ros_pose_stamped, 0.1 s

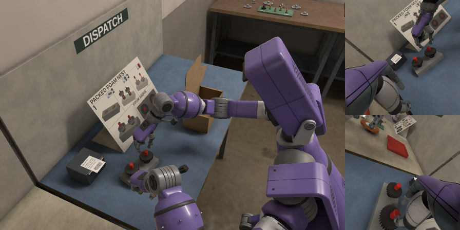R 610 -9 976, 3 -2 -100, 58 81 0, 15, tips 15 26 124, 15 69 125, 7 43 72, -10 40 65. L 498 222 1043, 0 0 -100, -92 40 0, 16, tips 15 -25 124, 15 -69 126, 7 -43 74, -10 -40 66. Base. Camera 254 659 1840, 24 -70 -67, -95 -33 0
right_pose: {position: {x: 0.6103, y: -0.0085, z: 0.9758}, orientation: {x: 0.307, y: 0.951, z: -0.005, w: 0.020}}
right_gripper: {position: 0.0154}
right_thumb: {thumb_x: 0.0149, thumb_y: 0.0256, thumb_z: 0.1241}
right_index: {index_x: 0.0148, index_y: 0.0689, index_z: 0.1254}
right_middle: {middle_x: 0.0066, middle_y: 0.0432, middle_z: 0.0716}
right_ring: {ring_x: -0.0102, ring_y: 0.0401, ring_z: 0.0652}
left_pose: {position: {x: 0.4979, y: 0.2218, z: 1.0431}, orientation: {x: 0.549, y: -0.836, z: 0.000, w: 0.000}}
left_gripper: {position: 0.0156}
left_thumb: {thumb_x: 0.0154, thumb_y: -0.0255, thumb_z: 0.1241}
left_index: {index_x: 0.0152, index_y: -0.0687, index_z: 0.1256}
left_middle: {middle_x: 0.0065, middle_y: -0.0434, middle_z: 0.0737}
left_ring: {ring_x: -0.0101, ring_y: -0.0403, ring_z: 0.0659}
base: {forward: 0.0000, left: 0.0000, turn_left: 0.000}

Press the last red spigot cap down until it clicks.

right_pose: {position: {x: 0.6205, y: 0.0071, z: 0.9736}, orientation: {x: 0.307, y: 0.952, z: -0.006, w: 0.019}}
right_gripper: {position: 0.0156}
right_thumb: {thumb_x: 0.0151, thumb_y: 0.0258, thumb_z: 0.1242}
right_index: {index_x: 0.0147, index_y: 0.0686, index_z: 0.1253}
right_middle: {middle_x: 0.0064, middle_y: 0.0433, middle_z: 0.0729}
right_ring: {ring_x: -0.0102, ring_y: 0.0401, ring_z: 0.0653}
left_pose: {position: {x: 0.4981, y: 0.2220, z: 1.0428}, orientation: {x: 0.549, y: -0.836, z: 0.000, w: 0.000}}
left_gripper: {position: 0.0161}
left_thumb: {thumb_x: 0.0156, thumb_y: -0.0252, thumb_z: 0.1249}
left_index: {index_x: 0.0151, index_y: -0.0685, index_z: 0.1255}
left_middle: {middle_x: 0.0065, middle_y: -0.0435, middle_z: 0.0739}
left_ring: {ring_x: -0.0101, ring_y: -0.0403, ring_z: 0.0660}
base: {forward: 0.0000, left: 0.0001, turn_left: 0.000}
